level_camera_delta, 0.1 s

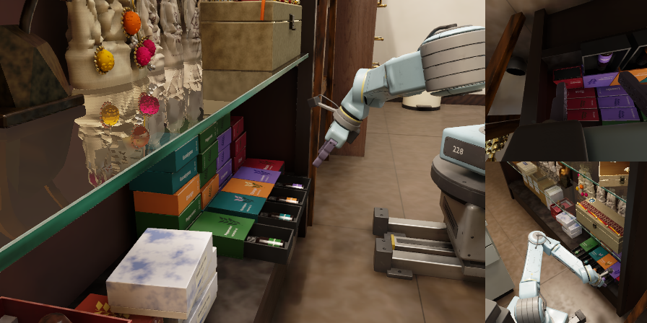R 201 319 1056, -48 85 23, -32 8 -95, 72. Base. Camera 417, 0 31 95, 100 0 0

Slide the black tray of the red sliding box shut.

done
